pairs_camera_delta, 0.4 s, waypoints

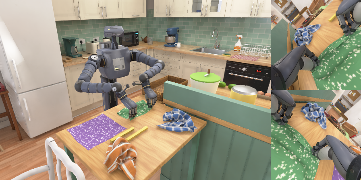R -18 173 1261, 6 90 43, 84 18 -50, 0, tips 16 43 124, 25 51 126, 5 51 125, -13 47 122, -28 49 109. L 105 123 1376, -1 93 36, -55 -31 78, 0, tips 14 -43 124, 20 -49 125, 4 -52 126, -12 -47 122, -28 -49 109. Base. Camera 679, -2 -92 -40

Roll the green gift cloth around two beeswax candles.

R: position x=-6 y=-15 z=+0 rotation rx=-0.7 ry=+0.7 rz=-1.5 thumb thumb_x=+3 thumb_y=+28 thumb_z=-14 index index_x=-7 index_y=-17 index_z=-8 middle middle_x=+0 middle_y=-7 middle_z=-4 ring ring_x=+0 ring_y=+0 ring_z=+0 | L: position x=-7 y=-15 z=+0 rotation rx=-1.4 ry=+0.4 rz=-0.8 thumb thumb_x=+5 thumb_y=-29 thumb_z=-14 index index_x=+0 index_y=+16 index_z=-8 middle middle_x=+1 middle_y=+10 middle_z=-5 ring ring_x=+0 ring_y=+0 ring_z=+0 little little_x=+0 little_y=+0 little_z=+0
